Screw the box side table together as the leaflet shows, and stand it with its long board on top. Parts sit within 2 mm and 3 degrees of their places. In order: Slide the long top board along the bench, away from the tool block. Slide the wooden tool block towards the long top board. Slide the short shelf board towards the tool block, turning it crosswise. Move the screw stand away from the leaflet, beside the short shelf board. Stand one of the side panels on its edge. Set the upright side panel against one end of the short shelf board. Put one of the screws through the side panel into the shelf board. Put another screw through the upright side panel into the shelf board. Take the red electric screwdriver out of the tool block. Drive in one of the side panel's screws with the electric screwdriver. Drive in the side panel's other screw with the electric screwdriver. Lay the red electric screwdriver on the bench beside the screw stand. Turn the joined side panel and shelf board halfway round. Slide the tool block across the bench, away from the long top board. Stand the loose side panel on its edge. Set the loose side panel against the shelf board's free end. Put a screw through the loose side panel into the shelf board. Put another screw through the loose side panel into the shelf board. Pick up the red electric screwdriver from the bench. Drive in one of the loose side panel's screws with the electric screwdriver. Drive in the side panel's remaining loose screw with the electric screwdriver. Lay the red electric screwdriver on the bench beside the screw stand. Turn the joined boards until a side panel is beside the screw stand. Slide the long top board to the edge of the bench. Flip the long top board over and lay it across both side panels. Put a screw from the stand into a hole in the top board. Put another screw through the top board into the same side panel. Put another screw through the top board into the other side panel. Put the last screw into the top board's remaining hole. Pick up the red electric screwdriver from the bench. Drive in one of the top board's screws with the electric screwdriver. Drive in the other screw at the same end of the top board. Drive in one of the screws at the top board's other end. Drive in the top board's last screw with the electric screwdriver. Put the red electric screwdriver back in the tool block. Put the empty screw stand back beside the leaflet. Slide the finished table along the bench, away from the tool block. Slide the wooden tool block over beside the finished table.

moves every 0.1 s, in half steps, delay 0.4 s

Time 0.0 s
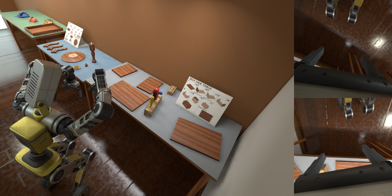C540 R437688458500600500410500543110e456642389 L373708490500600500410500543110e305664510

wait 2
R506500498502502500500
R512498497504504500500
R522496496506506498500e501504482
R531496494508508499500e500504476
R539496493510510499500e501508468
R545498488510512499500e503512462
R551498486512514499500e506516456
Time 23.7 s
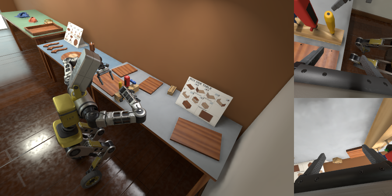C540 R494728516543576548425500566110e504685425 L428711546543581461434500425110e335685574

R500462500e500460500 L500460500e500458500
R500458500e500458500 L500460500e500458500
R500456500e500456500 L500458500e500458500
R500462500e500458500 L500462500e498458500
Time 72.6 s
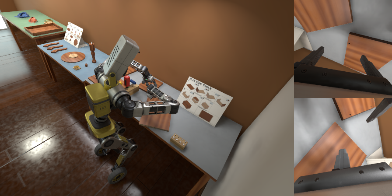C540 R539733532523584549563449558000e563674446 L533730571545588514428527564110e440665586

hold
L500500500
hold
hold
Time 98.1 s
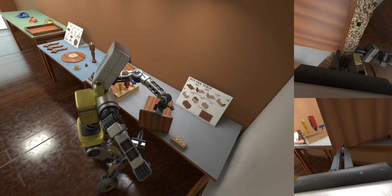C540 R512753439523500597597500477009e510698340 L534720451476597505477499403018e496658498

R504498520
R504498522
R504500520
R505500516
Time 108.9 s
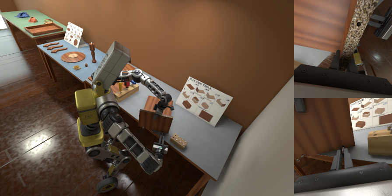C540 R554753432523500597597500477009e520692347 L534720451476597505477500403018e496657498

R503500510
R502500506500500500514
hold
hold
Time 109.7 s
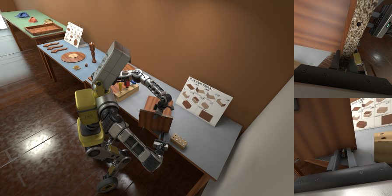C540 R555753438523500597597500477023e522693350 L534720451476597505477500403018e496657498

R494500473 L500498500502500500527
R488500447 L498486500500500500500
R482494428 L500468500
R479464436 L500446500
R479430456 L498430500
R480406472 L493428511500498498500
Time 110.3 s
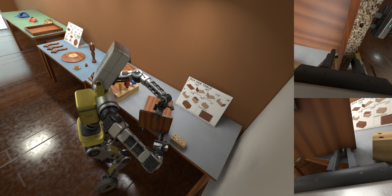C540 R554753434523500597597500477023e520692347 L534720451476597506478500403045e496657498

R480398478 L488436527500494496490
R480394480 L478456554501486490500e476452572
R480394480500498498500 L465474581503480484492
R480394480 L456482595503478482500
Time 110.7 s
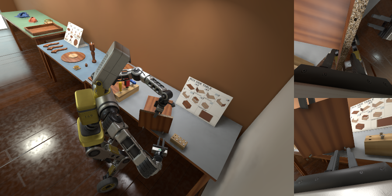C540 R550743422523500597597500477023e511681335 L534707451476597505478500403045e495650499

R480394480 L456482595501478484492
R480394480 L456482595501478484500
R482394480 L458482595503478482492
R480394478e429452486 L458482595503480482500
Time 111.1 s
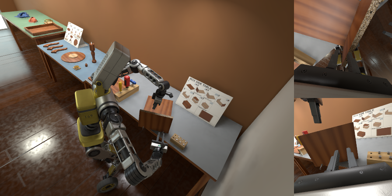C540 R546721417523500597597500477023e495670324 L529699465485599505489503401027e487640519

R480396478e440438495 L458482595503480484489
R480396480e446428504 L458482597503478484500
R481402484e453430510 L458482597501478484500
R489438491e469454508 L456480597501478482500
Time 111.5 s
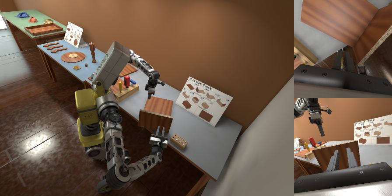C540 R542698413523500597597500477023e478662319 L519695485498600504506504400011e472636540

R496476498 L456482597503478482500
L458482595503478484500
L460480595503478484500
L458480597503478482500e397534530
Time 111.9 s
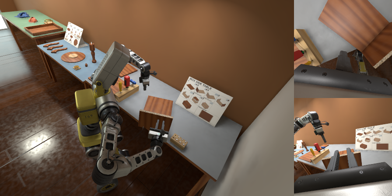C540 R538679409523501597597500477023e469651320 L512692503508600506520504402000e457635552

L458482591503480484500
L473490556503488490500
hold
L502500500
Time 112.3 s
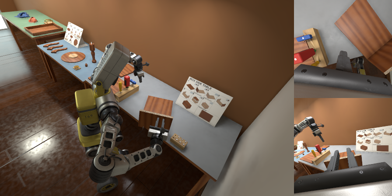C540 R537676409523500597597500477023e468649320 L501687527521597510538501408000e429643565

hold
B500500501
B500500506
B500500516
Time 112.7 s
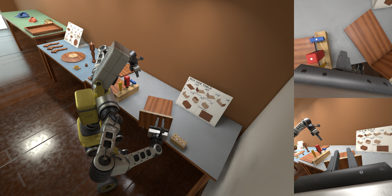C540 R537676409523500597597500477023e468649320 L497685536527595513545500411000e422647566

B500500528
B500500540
L498500502 B500500550
R500500502 L498500502500498500500 B500500559
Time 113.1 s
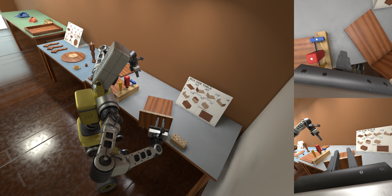C540 R538676410522500598598500478023e470649321 L496685537526595514546500411000e419647566

B500500566
B500500572
B500500576
B500500579
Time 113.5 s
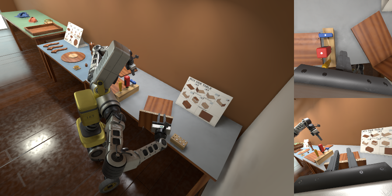C540 R540676424509500600600500491023e487649327 L483685544524596517557500418000e401647563

B500500579
B500500578
B500500574
B500500569
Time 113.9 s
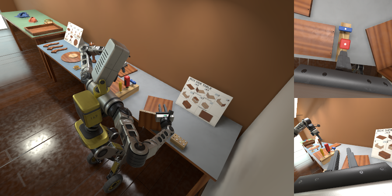C540 R541676448487500599599500513023e510649342 L458685553520595522574500433000e374647552

B500500563
B500500555
B500500545
B500500534
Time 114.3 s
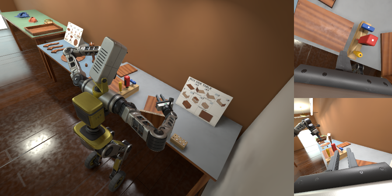C540 R536676472465500594594500535023e530649362 L432685556515595526587500451000e350647537

R502500498 B500500523
L502498500 B500500511
R502500498
L502500500
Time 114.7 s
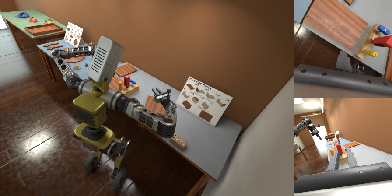C540 R529676488451500587587500549023e540649376 L414685554510595528594500465000e338647524

hold
hold
hold
R519470536509524493506e500502500
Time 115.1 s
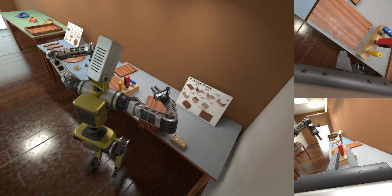C540 R528676490448500586586500552023e541649379 L410685554509595528595500468000e336646522

R538442571515546483512
R542438580514550481500
R542442576510546481507
R535454567505538482500
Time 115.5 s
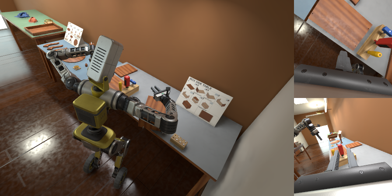C540 R530673493454499589589497546029e540649378 L411685553509596528595500468000e336647523

R524466556499526484500
R518472552495520486500
R518472554495518486508
R510470571490516477500
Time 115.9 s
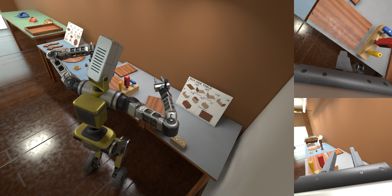C540 R539662509485496599597481514042e547662383 L410685554509595528595500468000e336647523

R503474591479512468508
R480482597469498463500
R460490591463486461506e527472633
R444500578461474461500e512462625
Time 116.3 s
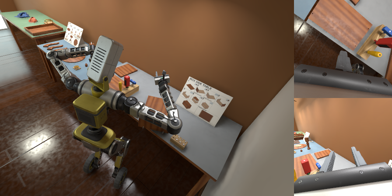C540 R542656522498502600595469503050e556667397 L410685553509595528595500468000e336647523

R435508565459468461506e499454616
R430516550461464463500
R427520538463460465505
R425524528463458467500
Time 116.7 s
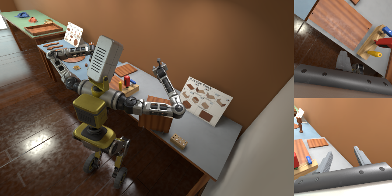C540 R536653539495525597584449517064e563664419 L411685554509595528595500468000e336646523

R426526522465456467500
R426530518466456469500
R429534512466456469500
R429538506469454467500
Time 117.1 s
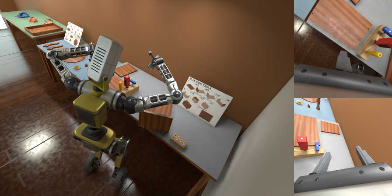C540 R519657550479558578555441559075e559653447 L410685554509595528595500468000e336646523

R431544504471454468500
R432548502473452468500
R434552501473452468500
R434558499475450468500
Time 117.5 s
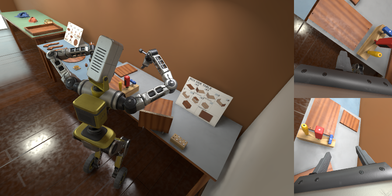C540 R503664553473581552517451585075e550647465 L410685554509595528595500468000e336646523

R434562499476448470500
R436570499478448470500
R438576501480448470500
R438580503482448474500
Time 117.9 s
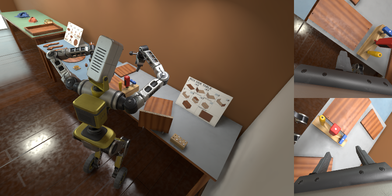C540 R489676553480595525474470592075e536645481 L410685554509595528595500468000e336646523

R444578503484452479500
R466550503491470487500
R488518501498488496500
hold
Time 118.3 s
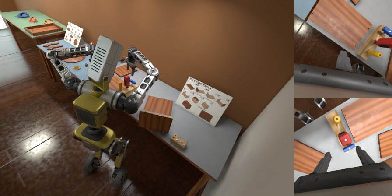C540 R477689553493600506440491580075e524647491 L410685554509595528595500468000e336646523

hold
hold
hold
R502528500500500500497
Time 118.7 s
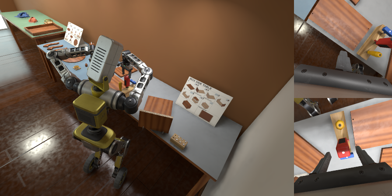C540 R471698554500600500426500567075e514651497 L411685553509595528595500468000e336646523

R502558500
R500574500500500500497
R500570500500500500493
R500566500
R502560500e504520500
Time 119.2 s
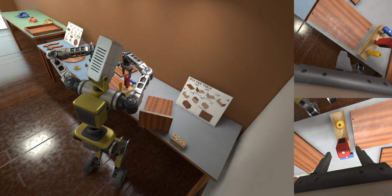C540 R471700554500600500426500567072e514652497 L410685553509595528595500468000e336646523

R500538500e502514500
Re500502500
hold
R500498500500500500487
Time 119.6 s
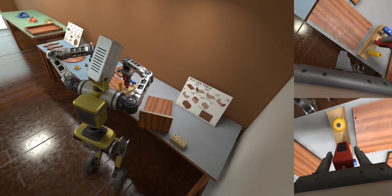C540 R471717554500600500426500567065e516660497 L410685554509595528595500468000e336647523

hold
hold
hold
R500500500500500500460
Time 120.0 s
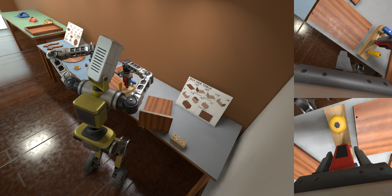C540 R471720554500600500426500567065e516661497 L410685554509595528595500468000e336646523

R500500500500500500460
R500500500500500500490
R500500500500500500490
R500500500500500500490
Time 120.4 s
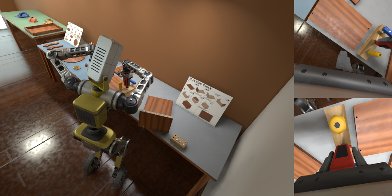C540 R471720554500600500426500567042e516661497 L410685554509595528595500468000e336646523

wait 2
R500466500
R500432500
R500410500
R502412496
R521420486
R542428473
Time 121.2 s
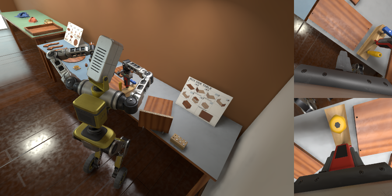C540 R471715554500600500426500567042e515657497 L411685554509596528595500468000e336646523

R564436459
R568442453
R545464468
R515488487
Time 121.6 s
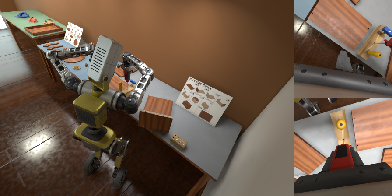C540 R473700553500600500426500567042e516651495 L410685554509596528595500468000e336646523

hold
R500500502
hold
R500498500
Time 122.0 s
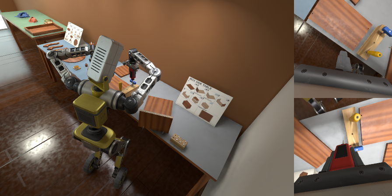C540 R485688544500600500426500567042e528646488 L411685553509595528595500468000e336646523

B500500497
B500500489
B500500478
L502500500 B500500466
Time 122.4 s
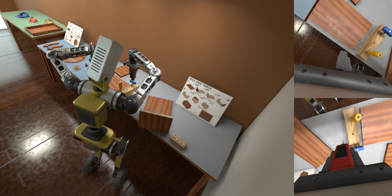C540 R485689544500600500426500567042e528646488 L410685554509596528595500468000e336646523

R502498498 B500500455
B500500446
B500500438
L502500500 B500500431
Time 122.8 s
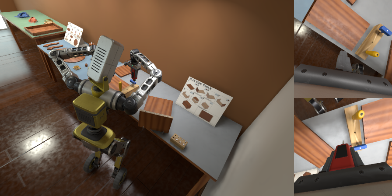C540 R491689541500600500430500572042e531646482 L417685555511595528593500462000e341646528

R502498500 B500500426
B500500423
L500498498 B500500421
B500500421
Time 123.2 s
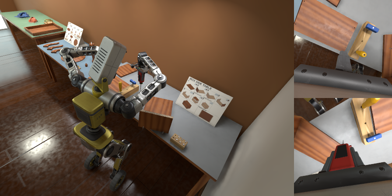C540 R509689529500600500444500583042e537646463 L439685556516596525584500446000e359646543

B500500424
B500500428
R498498500 B500500434
B500500442
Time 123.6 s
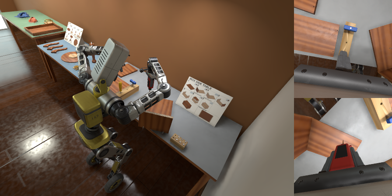C540 R528689508500600500465500594042e540646438 L466685551521596521570500428000e386646557

B500500451
L498500502 B500500460
B500500471
R498498502 B500500483
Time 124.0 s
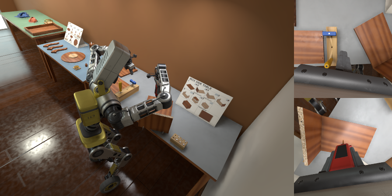C540 R540689488500600500485500599042e538646417 L488685542525596516554500416000e411646564

R498498504 L498500502
hold
hold
hold
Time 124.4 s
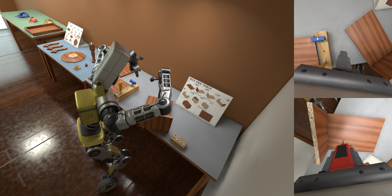C540 R544689478500600500494500600042e535646407 L497685536526596514546500411000e422646566

R538520483509510485500 L526526474
R575540468519518469500 L550554450
R593546465531522466500 L563568439
R592534479543524469500 L563566441
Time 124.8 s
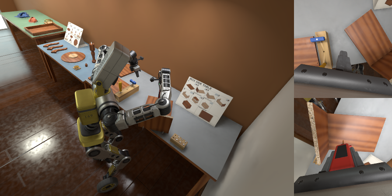C540 R544689478500600500494500600042e535646408 L497685537526596514546500411000e422646566

R583518497552522476500 L561566441
R574506504558520481500 L561564439e593496469
R566492507559518485500 L561564441e591502463
R560478507563514489500 L561564441e590512459
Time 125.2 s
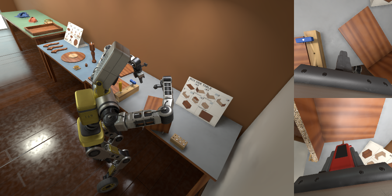C540 R561697473524595519507479598042e538651391 L509698525526596514546500411000e439644563

R554468504565510493500 L563566441e588522455
R548460498565508495500 L563564441e584526451
R543452491565508495500 L561564441e578534448
R537446485565506495500 L561564441e573536444
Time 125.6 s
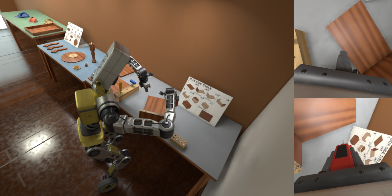C540 R576697474539576552514439578042e538661375 L522712512526596514546500411000e459645556

R532444473564502497500 L561566441e567540439
R527442464562498499500 L559562445e559542439
R519452463548498498500 L546548456e542536451
R511462469534498499500 L532532471e529524462
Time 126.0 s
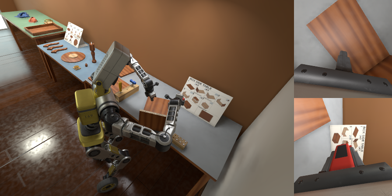C540 R585688472545543579515410540042e534670362 L535726499526596514546500411000e476652544

R506470474528498500500e486524481 L528526478
R508472475528498498500e483564489 L526526476
R508476471526498498500e478594498 L522524478
R503474464528498498500e472600504 L513512489
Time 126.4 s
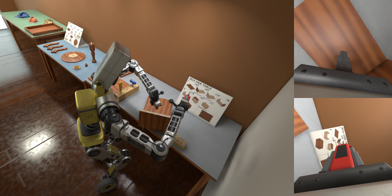C540 R590679465544514589514401508042e530674355 L544736490526596514546500411000e485658534

R501472458528496498500e467596507
R502472454528496498500e469586514
R504472454530496498500e470576520
R497470438536492497500
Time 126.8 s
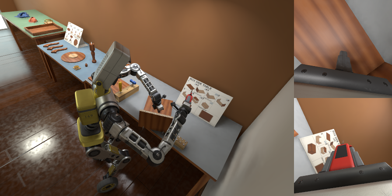C540 R591674458543493590514402486042e525690352 L550741485526596514546500411000e489663527

R489470411544488498500
R483480392546486498500
R477488390544482498500
R470500395538480499500
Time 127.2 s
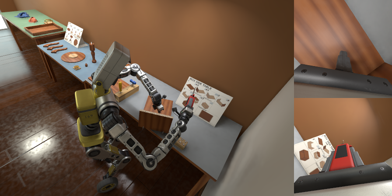C540 R591668448538473588515407465042e517708356 L550741486526595514546500411000e489663527

R464510399532478503500
R460522404526476504500
R459534410521474508500
R458546420515474511500e460506473
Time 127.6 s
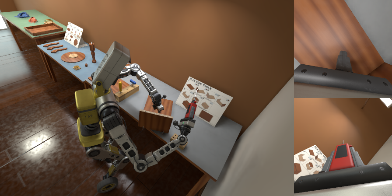C540 R586667424528446579520422440042e506722360 L550741486526596514546500411000e489663527

R456556428509472515500e459500465
R457566438502472520500e457496462
R458578448498472528500e457492462
R461586463491472533500e457488460
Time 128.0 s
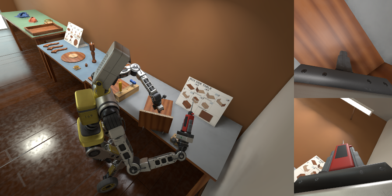C540 R579673407520435574533434433042e499725358 L550741486526596514546500411000e489663527

R464594473487474537500e461484461
R465600483483476541500
R465602491480478543500
R464604495478482544500
